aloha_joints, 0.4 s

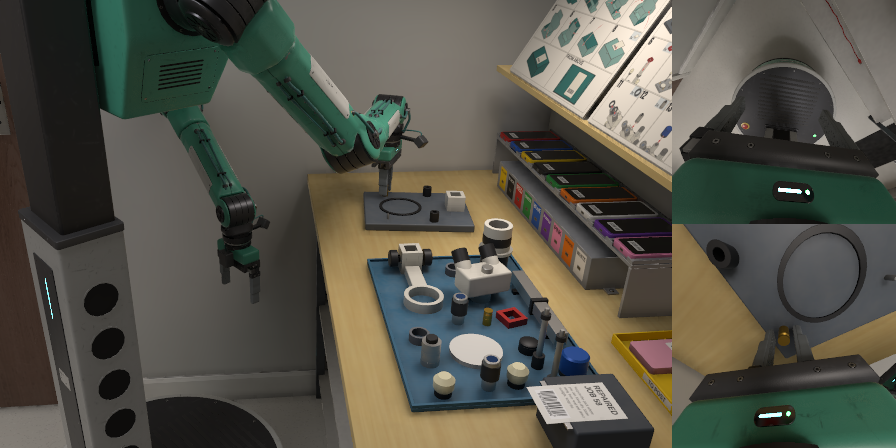R joints 41 1 -41 55 27 -89 95, 664 -53 841, -1 0 -100, -89 -45 1, 27. L joints 39 18 -115 88 33 -60 99, 269 47 652, 0 0 -100, 0 -100 0, 110. Torso joints 810. Base. Camera -518 -1132 1494, 62 66 -43, 73 -68 2
[0.672, 0.311, -2.004, 1.534, 0.567, -1.042, 1.729, 1.00, 0.721, 0.015, -0.720, 0.964, 0.463, -1.547, 1.666, 0.24, 0.810, 0.000, 0.000, 0.000]

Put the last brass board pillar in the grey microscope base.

[0.672, 0.310, -2.004, 1.534, 0.567, -1.043, 1.729, 1.00, 0.722, 0.023, -0.715, 1.000, 0.466, -1.580, 1.673, 0.24, 0.810, 0.000, 0.000, 0.000]
